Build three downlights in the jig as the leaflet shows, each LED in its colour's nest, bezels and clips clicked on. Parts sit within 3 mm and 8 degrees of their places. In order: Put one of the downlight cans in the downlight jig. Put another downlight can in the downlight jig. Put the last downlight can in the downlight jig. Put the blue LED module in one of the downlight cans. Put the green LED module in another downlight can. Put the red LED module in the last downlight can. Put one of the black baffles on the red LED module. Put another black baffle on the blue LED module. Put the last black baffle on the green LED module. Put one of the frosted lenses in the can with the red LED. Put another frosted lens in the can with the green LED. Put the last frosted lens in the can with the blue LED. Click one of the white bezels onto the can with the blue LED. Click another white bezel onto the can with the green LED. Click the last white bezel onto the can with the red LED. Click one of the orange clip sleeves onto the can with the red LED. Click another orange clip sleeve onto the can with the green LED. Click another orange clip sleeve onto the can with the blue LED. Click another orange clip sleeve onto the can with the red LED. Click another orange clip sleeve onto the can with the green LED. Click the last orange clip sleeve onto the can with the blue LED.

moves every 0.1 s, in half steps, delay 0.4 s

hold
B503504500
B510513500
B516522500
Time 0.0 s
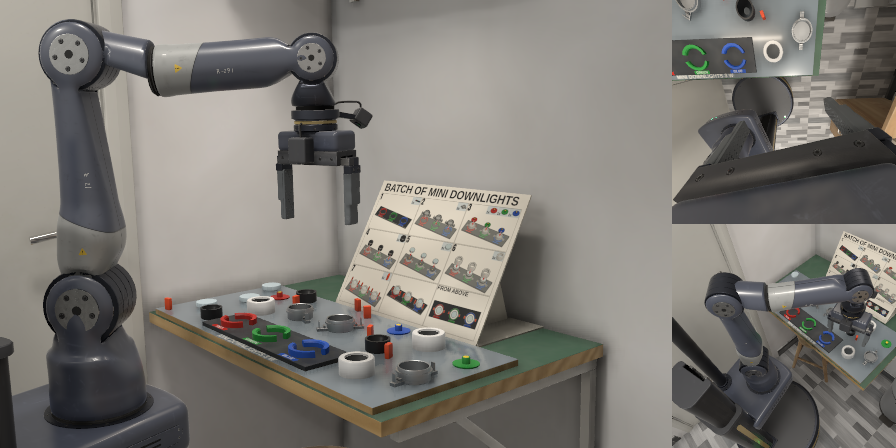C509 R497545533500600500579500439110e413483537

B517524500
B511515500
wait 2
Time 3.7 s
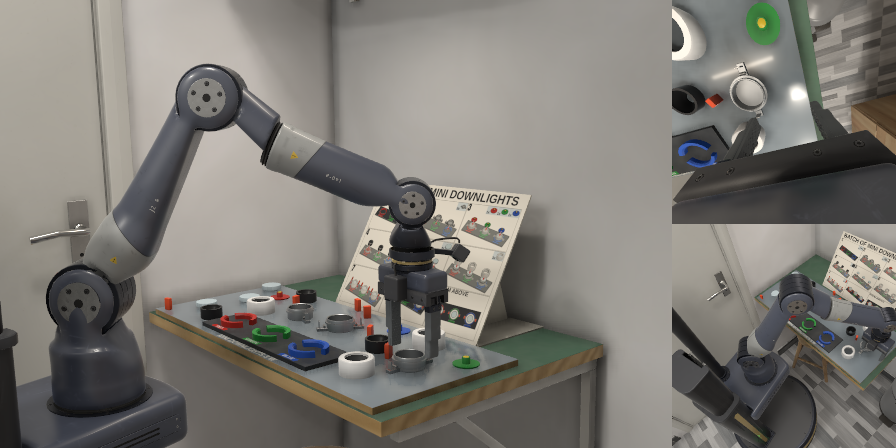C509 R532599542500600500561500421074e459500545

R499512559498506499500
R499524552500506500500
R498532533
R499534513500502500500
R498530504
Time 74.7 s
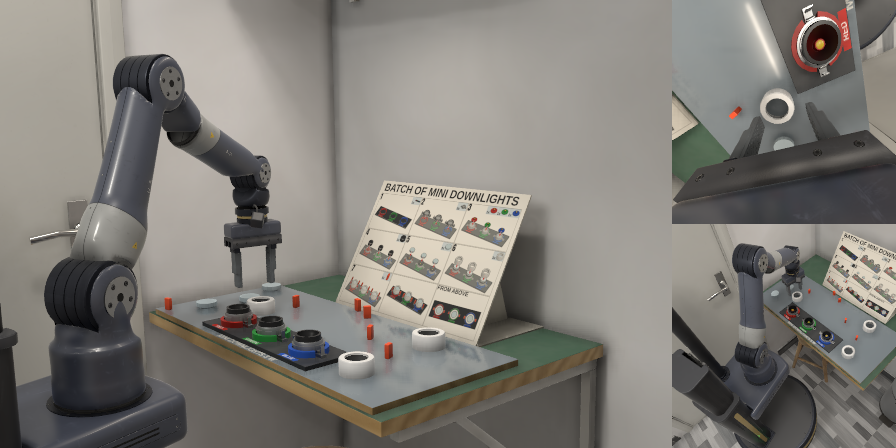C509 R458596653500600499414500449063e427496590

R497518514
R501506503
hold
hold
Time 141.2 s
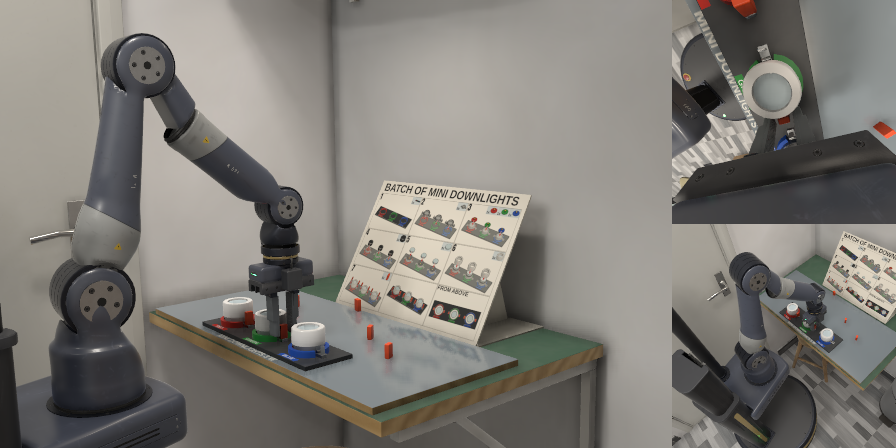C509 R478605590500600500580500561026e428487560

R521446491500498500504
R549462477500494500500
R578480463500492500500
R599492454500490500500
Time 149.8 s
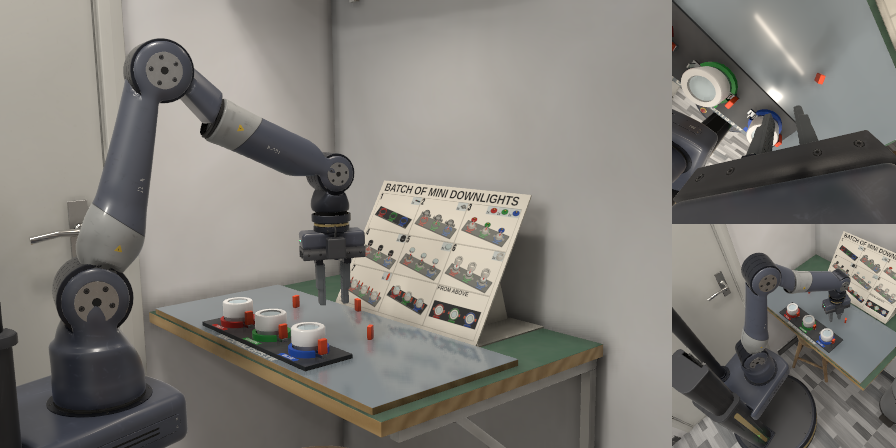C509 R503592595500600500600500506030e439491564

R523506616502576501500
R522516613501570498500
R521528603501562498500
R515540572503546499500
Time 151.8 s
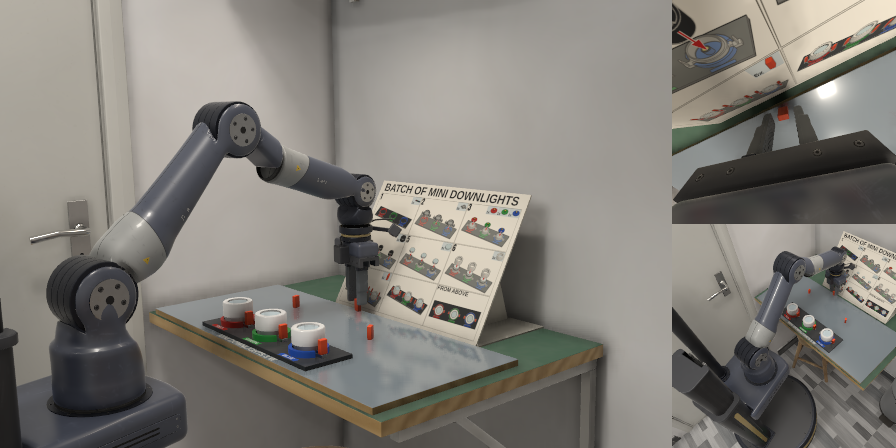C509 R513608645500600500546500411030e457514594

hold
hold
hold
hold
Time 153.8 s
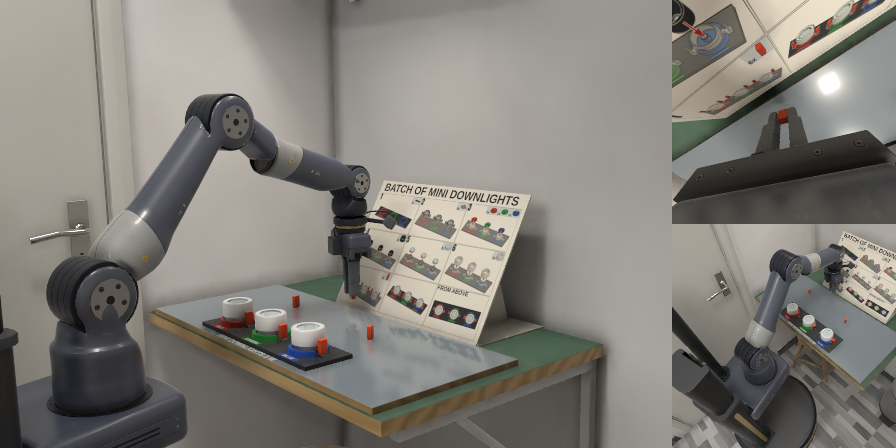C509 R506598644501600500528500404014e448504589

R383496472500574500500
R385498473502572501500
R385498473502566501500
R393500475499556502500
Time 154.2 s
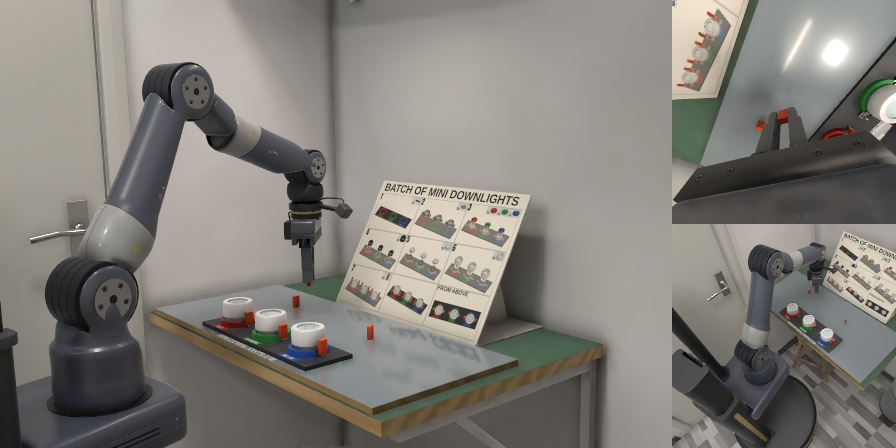C509 R482593638500600500476500403014e432493580

R417506481499542502500
R449512488499526502500
R476510494501514503500
hold
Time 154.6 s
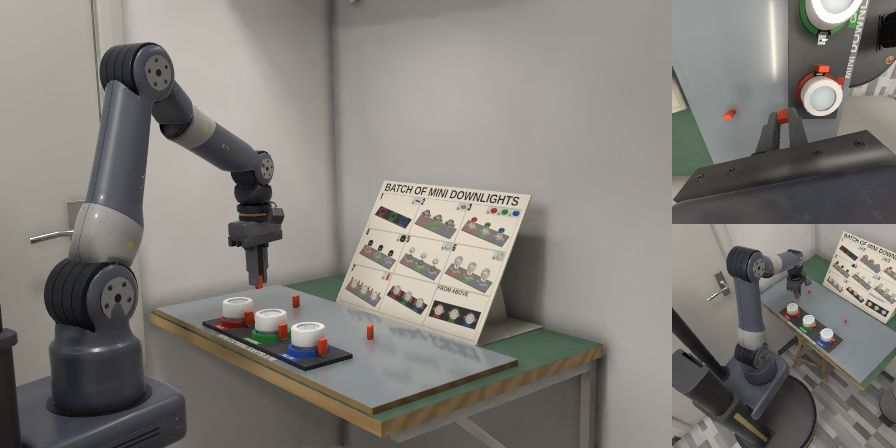C509 R457592633501600500432501427014e420487571

hold
hold
hold
hold
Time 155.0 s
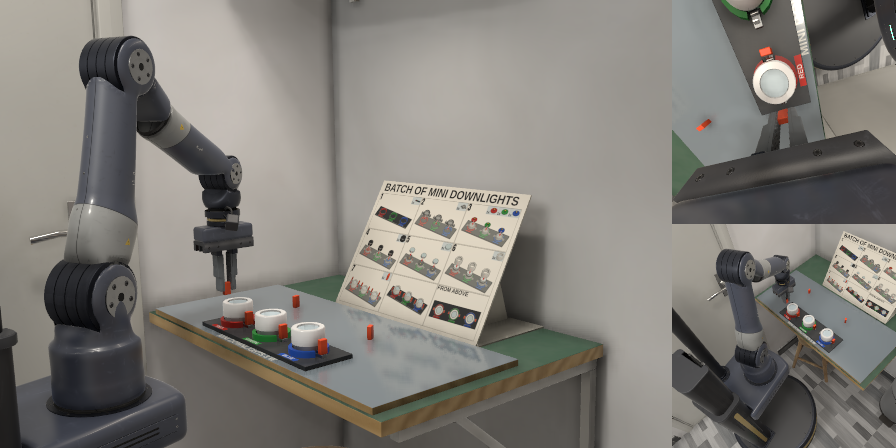C509 R447594631500600500420500440014e417486569

R502500501
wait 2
R501500498
hold
R501506498
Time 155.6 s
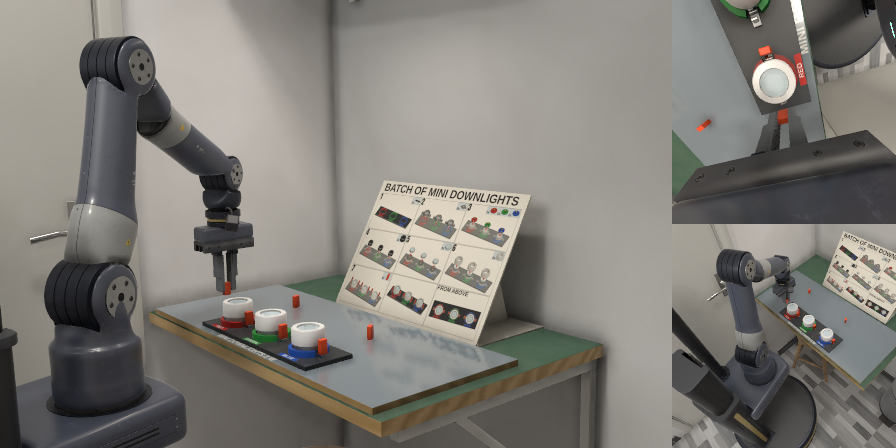C509 R447594631499600500420500440014e417487569

R499516497
R499526497
R499526497501498498500
R501524498
R500520500500500500500
R500518500
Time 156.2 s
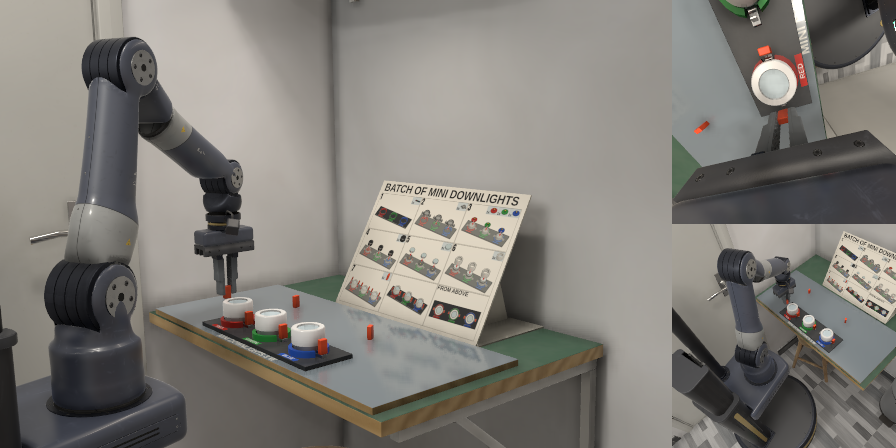C509 R447598631499600500420500440014e418487571

R501518498
R501518498
R501518498
R499518497
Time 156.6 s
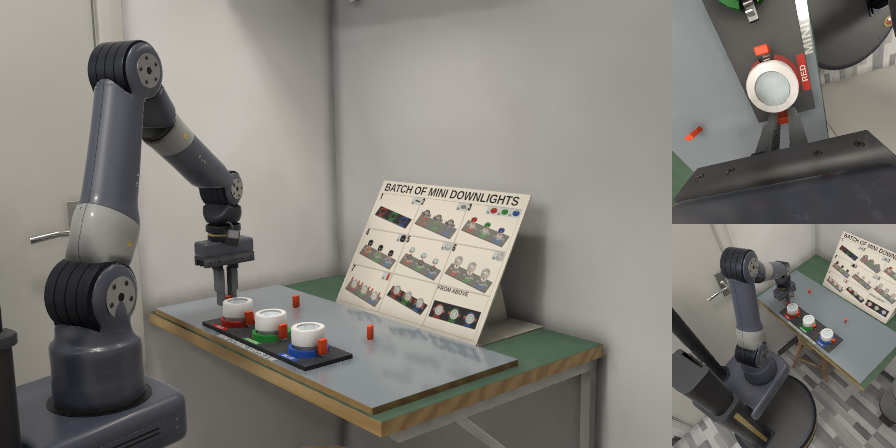C509 R447603631500600500421500439014e420488574

R499520497
R499522497
hold
hold
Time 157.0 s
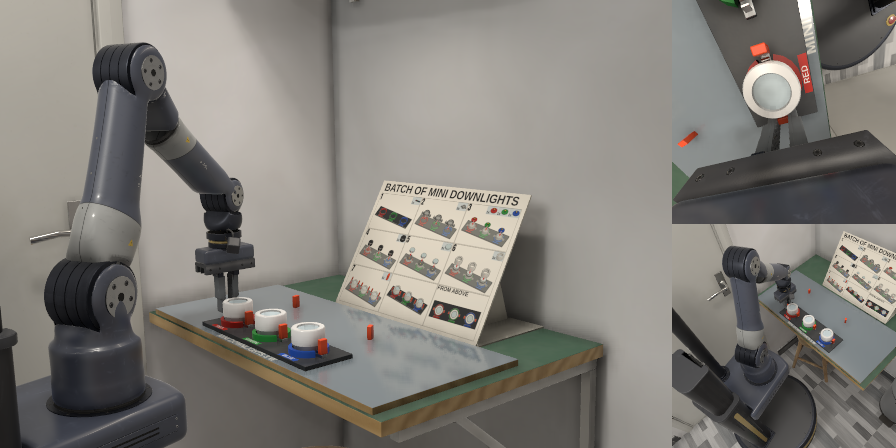C509 R447605631500600500421500439014e420489576

R499510497
R499502497499500502512
R499500497
R501498498500500500500
hold
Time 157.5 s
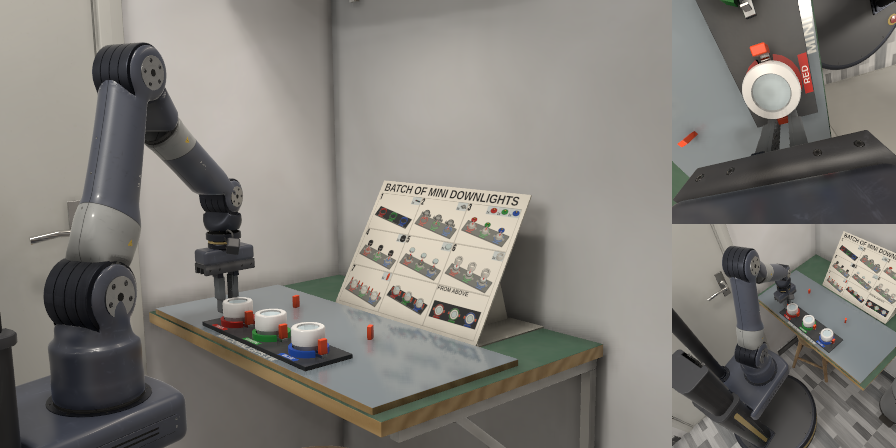C509 R447605631500600500421501439014e420489576

R500494500
R500474500
R502450501
R509442505500498500500
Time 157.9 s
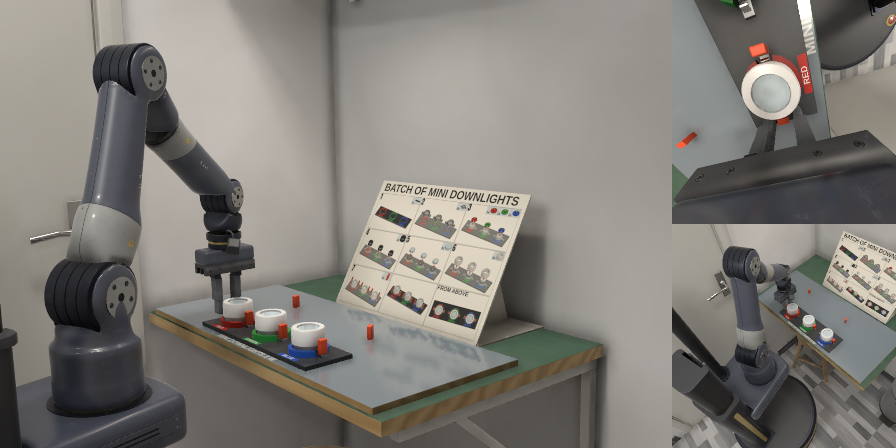C509 R447605631500600500421500439026e420489575

R522446514500494500504
R549464536500488500500
R576480558500484500500
R589496570500480500500
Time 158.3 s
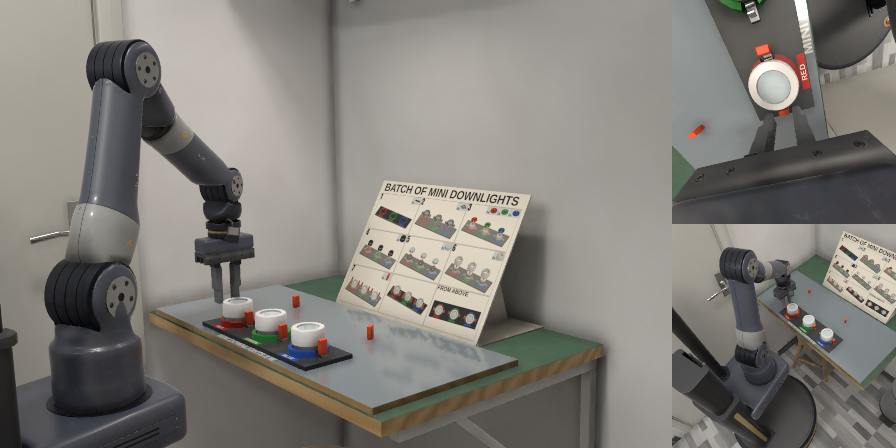C509 R448597631500600500421500439026e418487571

R593504572500478500500
R590518568500478500500
R582530563500480500500
R556540543501486498500
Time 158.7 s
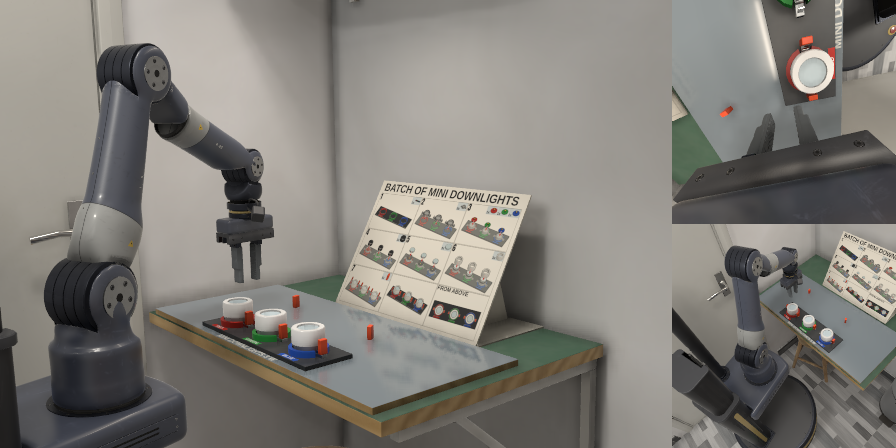C509 R462592643500600500429500430030e425491579

R528538520501492498500
R511524506501496498500
hold
hold
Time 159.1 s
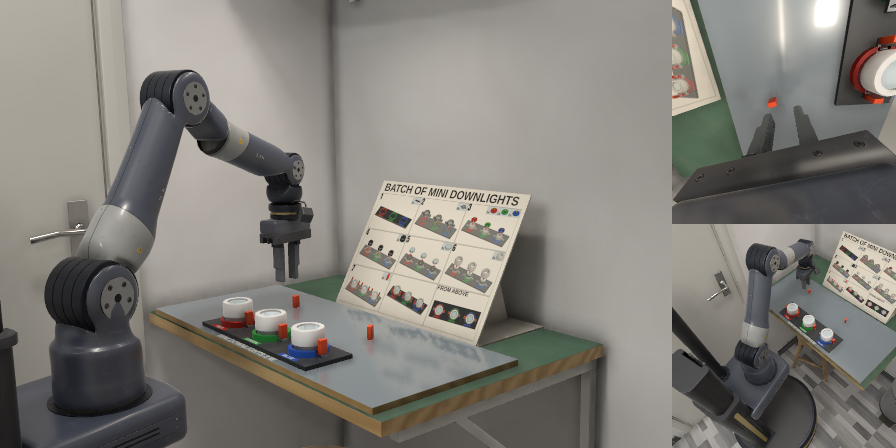C509 R479597656499600499439499421030e437501593

hold
hold
hold
hold
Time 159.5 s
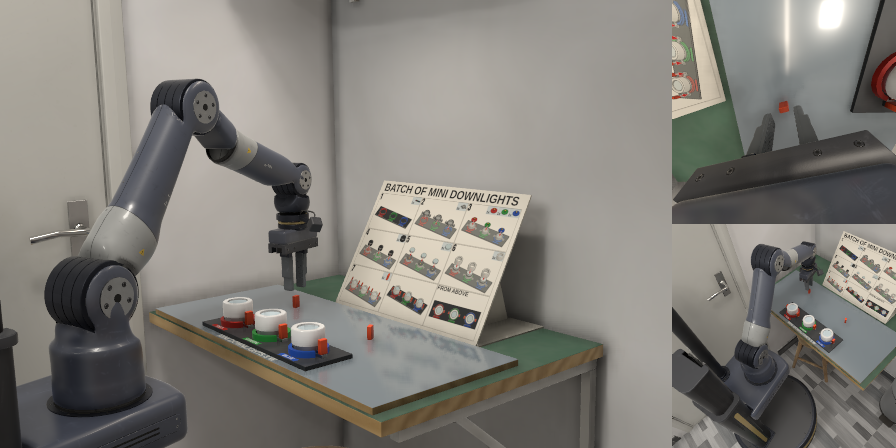C509 R480601657500600500441500420030e438503595

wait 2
R499516497
R499532497
R499536497
R499530497
R499518497
hold
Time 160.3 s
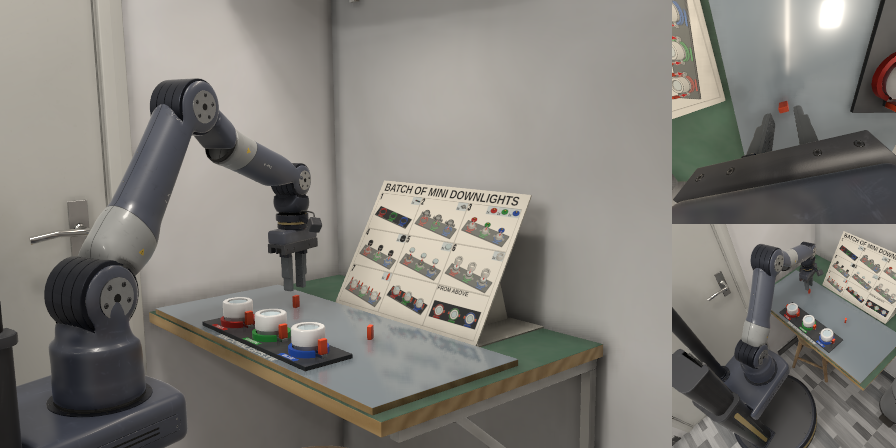C509 R480603657500600500440500420030e439504596

hold
R498498499500500500470
hold
hold
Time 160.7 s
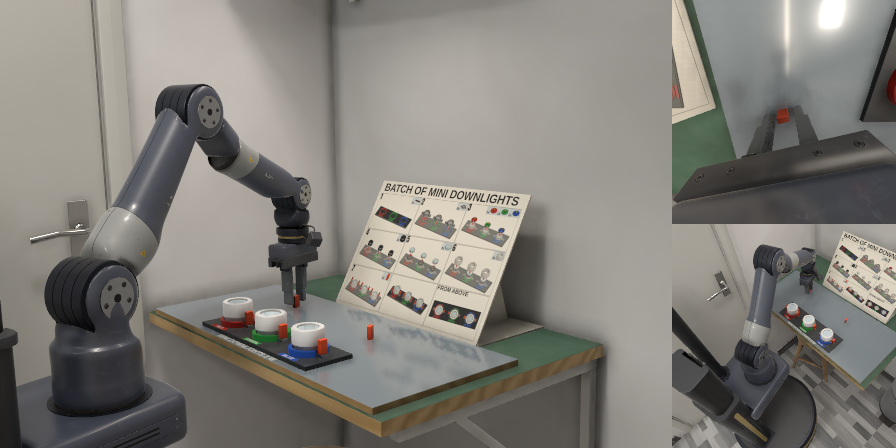C509 R480608657500600500440500420030e440505597

hold
hold
hold
hold
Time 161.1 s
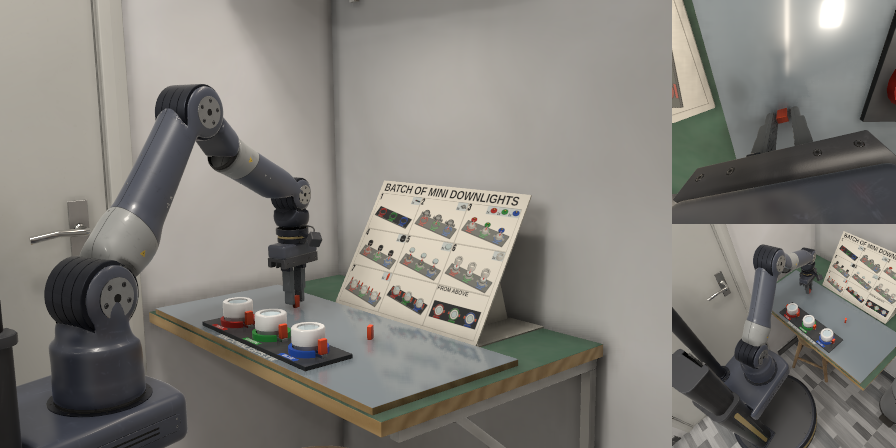C509 R480608657500600500440500420015e440505597

hold
R499476493
R497452485502504501500
R487436457502510501500
R478438428500514500500
R471450404500516500500
R469468391500518500500
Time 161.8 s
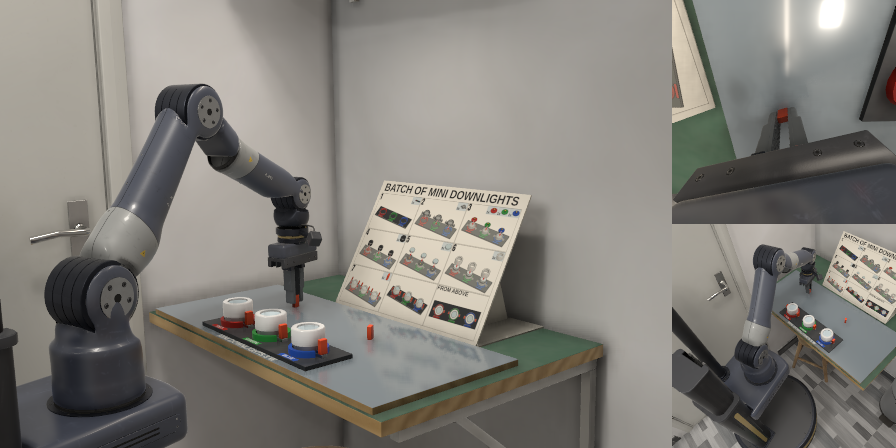C509 R480605656500600500440500420014e439503594

R467482386498518499500
R466490388497518501500
R467496390499516502500
R468502396499516502500
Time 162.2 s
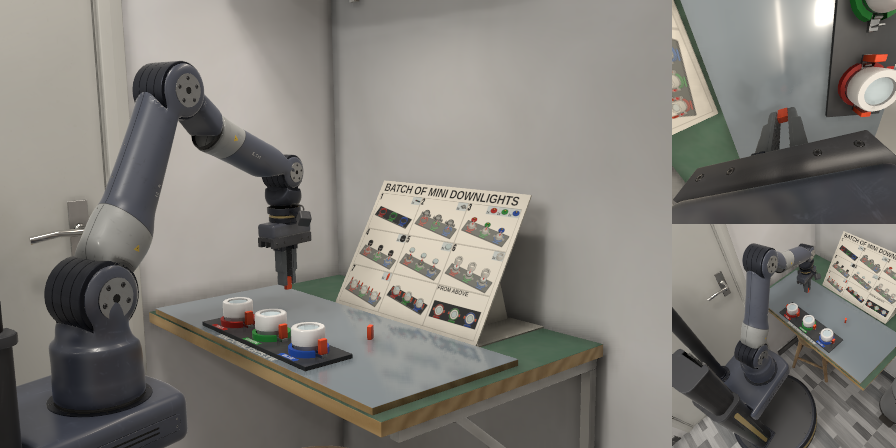C509 R475594640500600501432501427014e430492578

R476508420498512499500
R486514451498506499500
R494510478
R499504493
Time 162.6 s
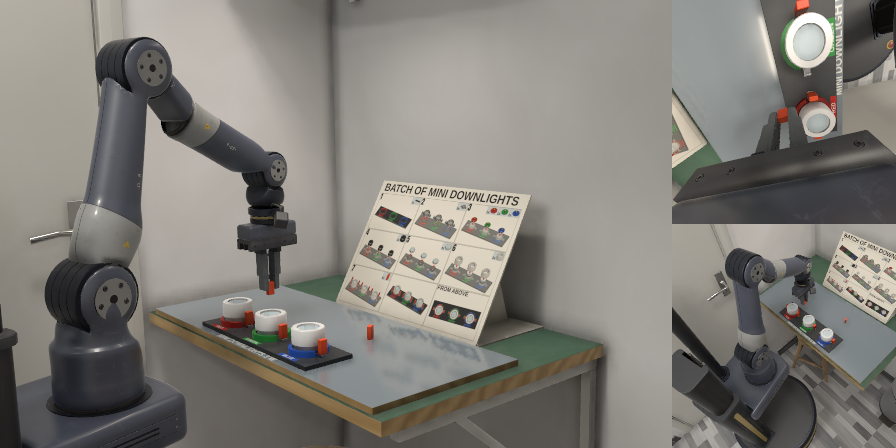C509 R468592616500600501423500436014e420486562

hold
hold
hold
hold
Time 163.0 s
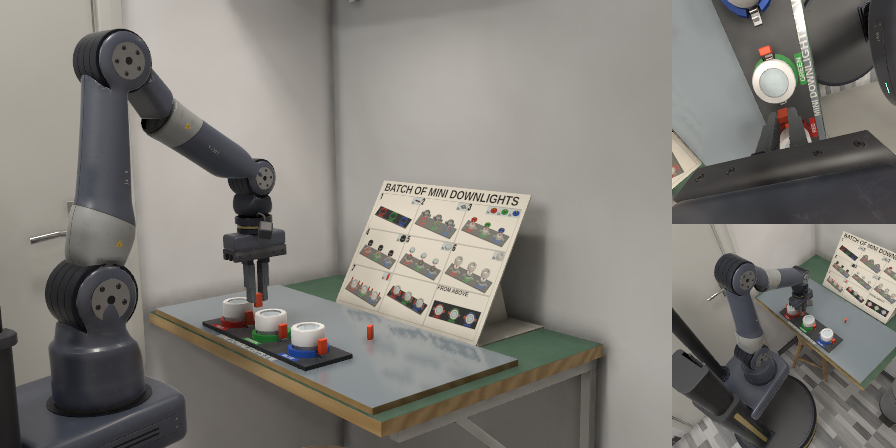C509 R465594607500600500420500439014e418485559

hold
R502500501
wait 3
R500510500
R498522499
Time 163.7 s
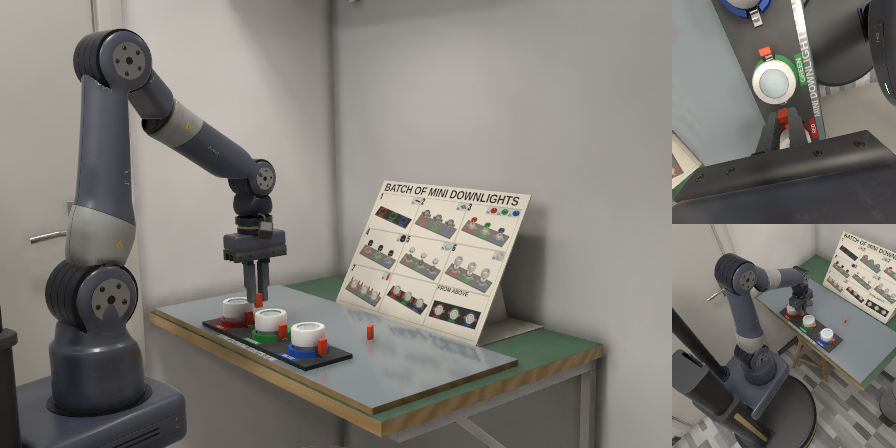C509 R466595607500600500420500439014e418485559

R498528499
R500526500
R501522498
R501518498
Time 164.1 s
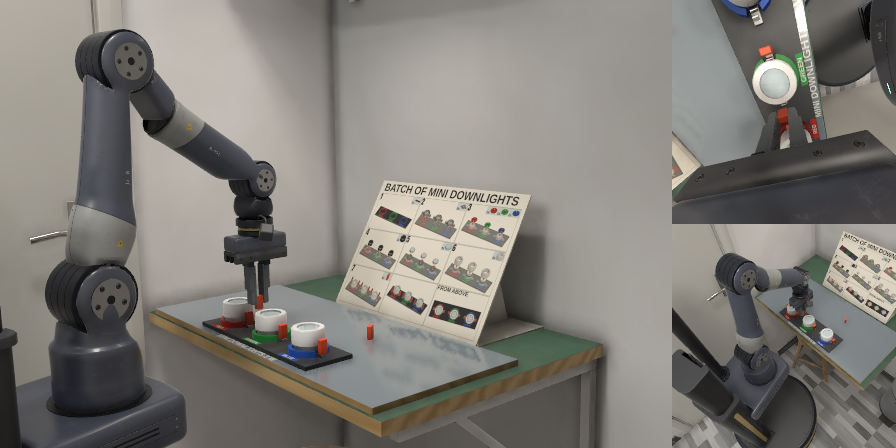C509 R465597607500600500420500439014e420485561

R500518500
R500520500
R501520498
R501518498
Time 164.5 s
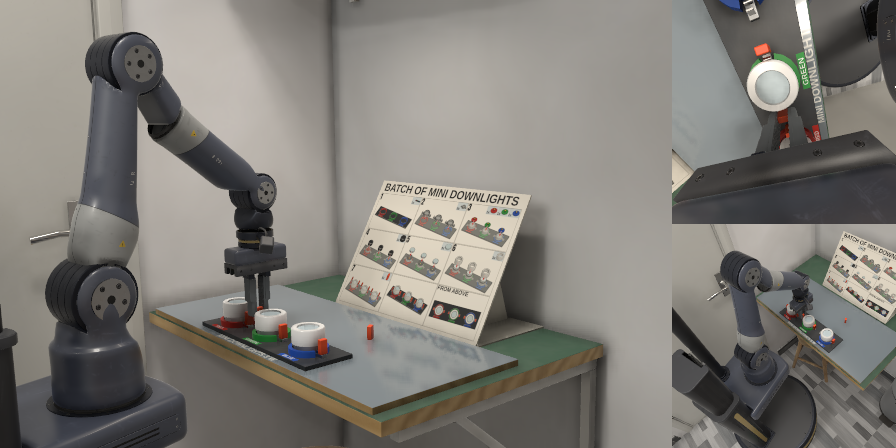C509 R466602607500600500420500439014e422486563

R499520497
R499524497
hold
hold
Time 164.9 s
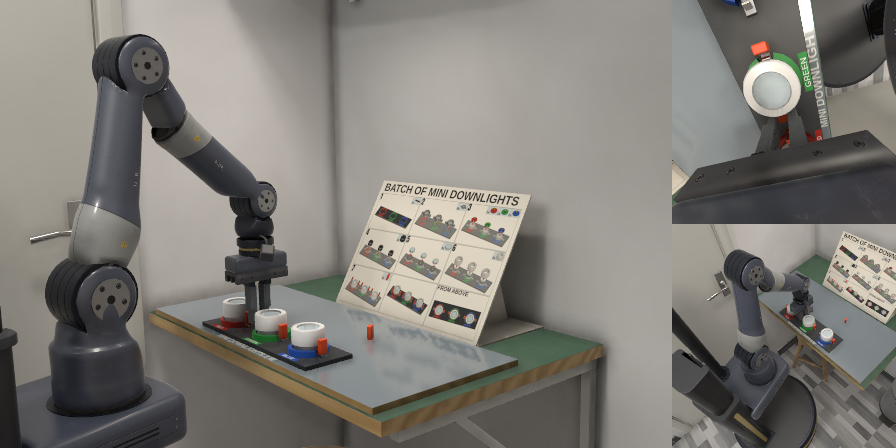C509 R466605607500600500420500439014e424487565

R499512497
R499502497499500502512
R499500497
hold
hold
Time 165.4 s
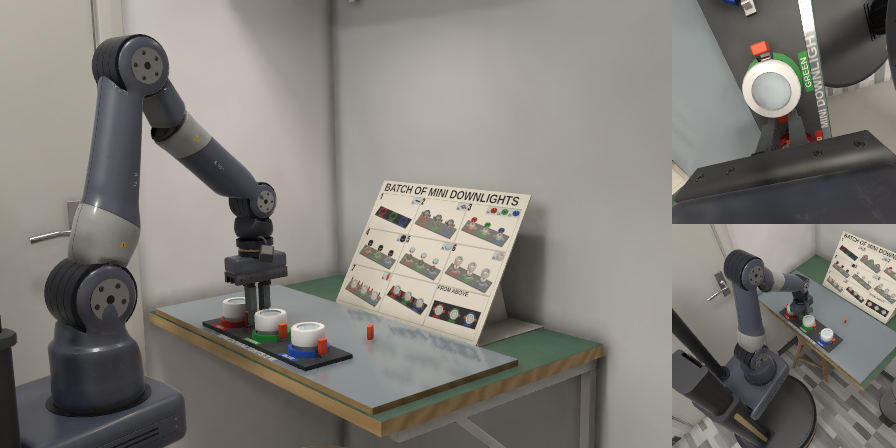C509 R466605607501600500420501439014e424487565

R500494500
R500474500
R503452499
R511444497500498500500
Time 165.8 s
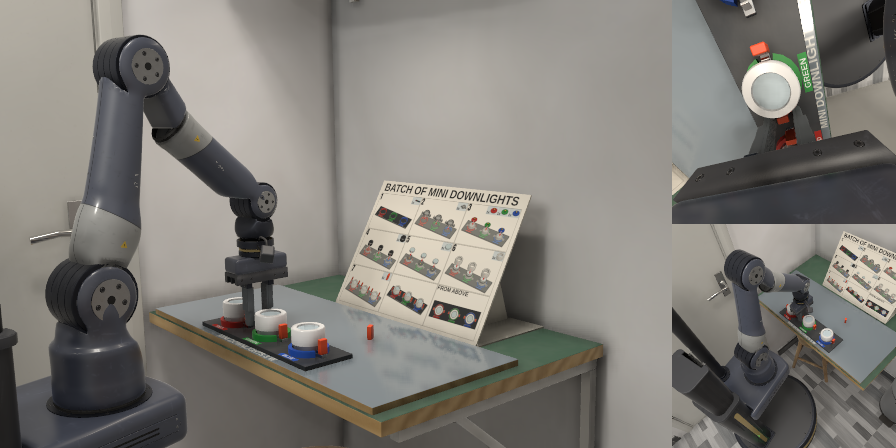C509 R465605607500600500420500439026e424487565

R526448494500494500504
R559466489500488500500
R590482481500482500500
R608494478500478500500
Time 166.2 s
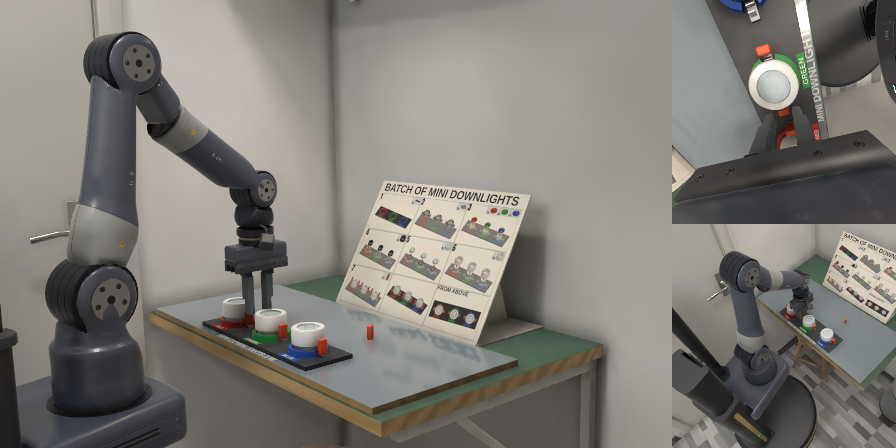C509 R466597607500600500421500439026e420485561

R616498477500476500500
R616502477500474500500
R614508476500474500500
R609518476501476498500
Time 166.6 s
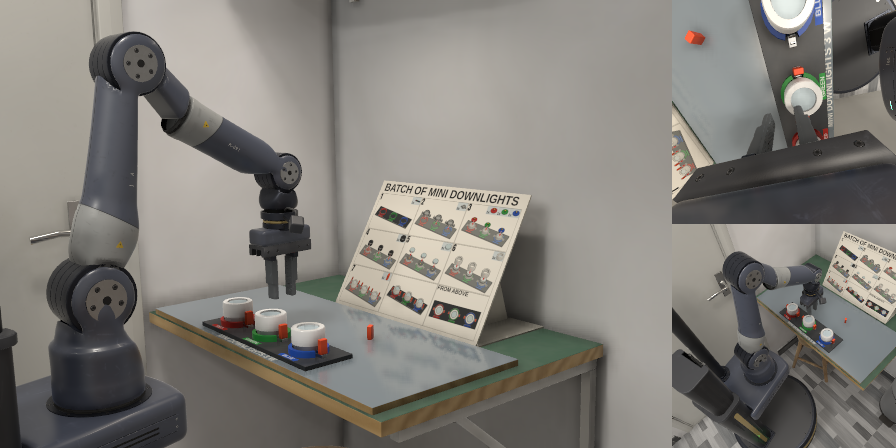C509 R483592604500600500429500430030e427487562

R599530477501478498500
R568538485499484497500
R533540493499490497500
R513526498
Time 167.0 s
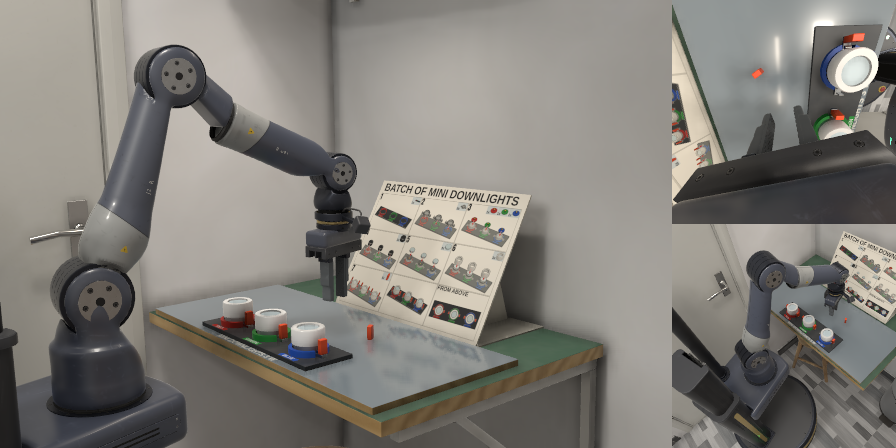C509 R508593599499600500443500418030e443493566

R503508499500498500500
hold
hold
R498500499
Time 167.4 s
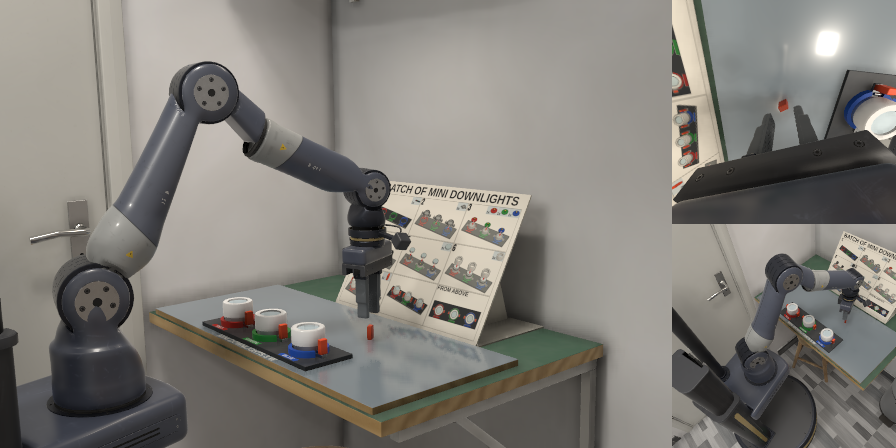C509 R518601597500600500451500413030e452498568

hold
R498508499500492500500
R496524498500476500500
R496534498500472500500
R496536498
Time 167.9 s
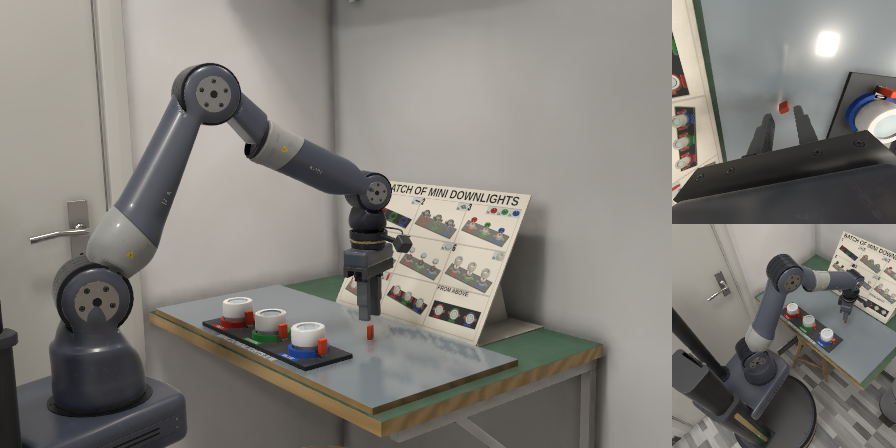C509 R518601597500600500451500413030e452498568

R498526499500496500470
hold
hold
hold
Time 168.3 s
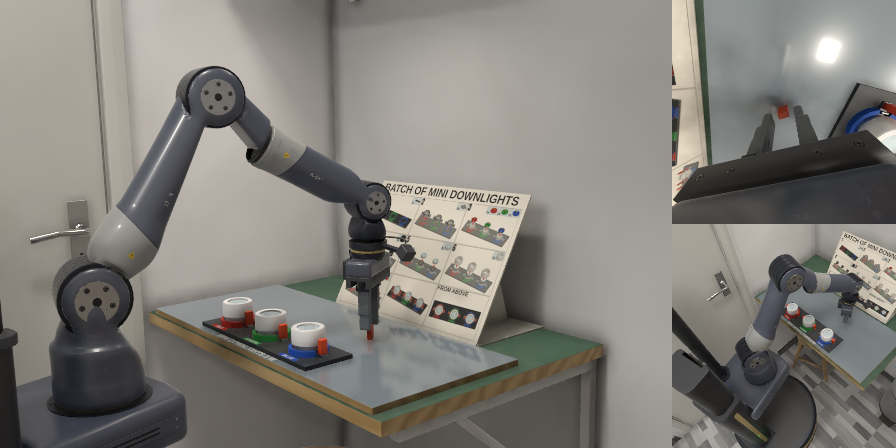C509 R517607597500600500464500407030e455500569

hold
hold
hold
hold
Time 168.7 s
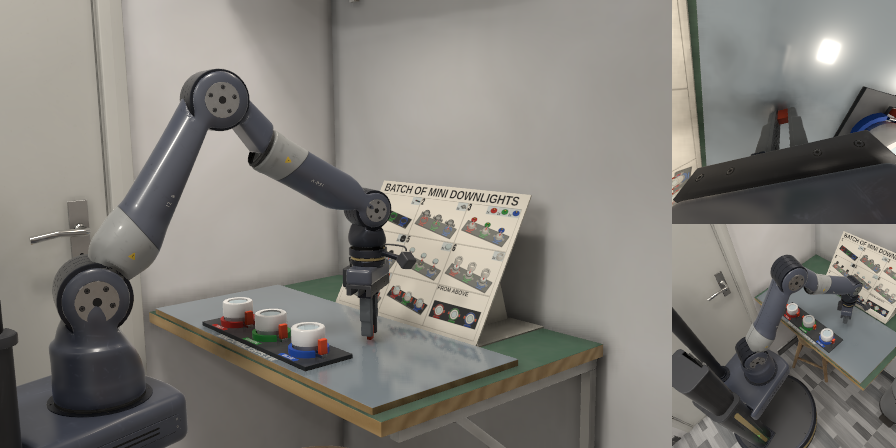C509 R518609597500600500464500407014e455500569

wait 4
R495476497501506498500
R487454495501512498500
R462438486500522500500
R437438474499534502500
R415450464500542500500
R401468459500544500500
R400482461500542500500
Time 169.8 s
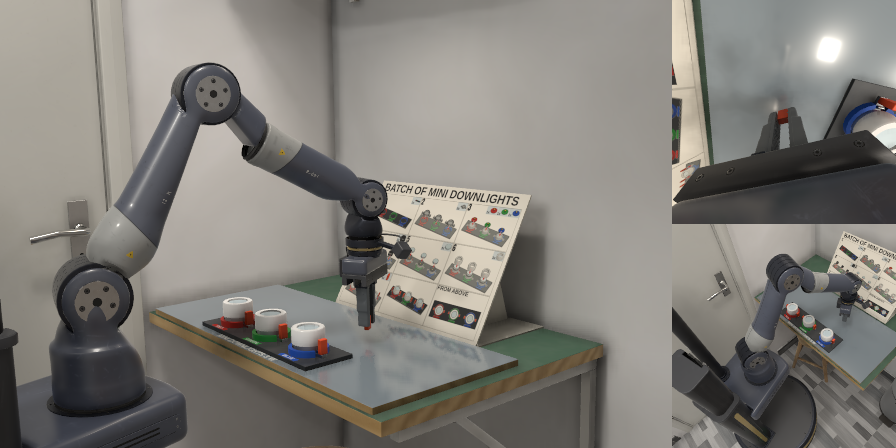C509 R514601595500600500456500410014e449496566

R407492462499538502500
R430506473499528502500
R455514482499518502500
R480510491
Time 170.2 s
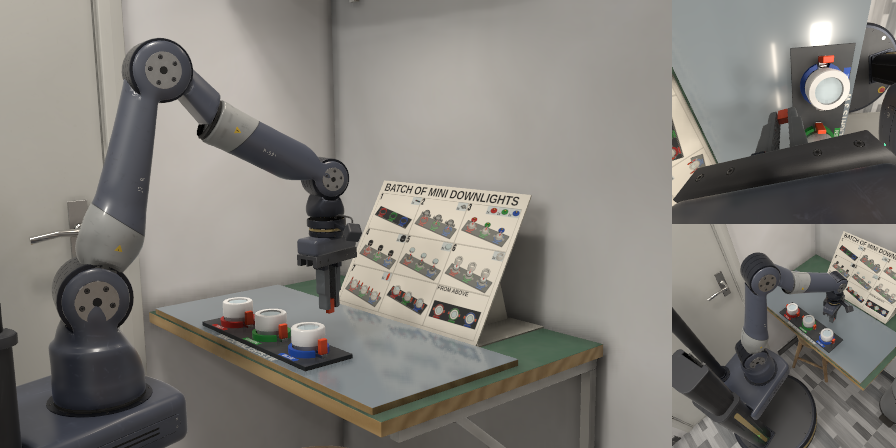C509 R494593587501600500430501429014e430487558

R495502497
hold
R500500500
hold
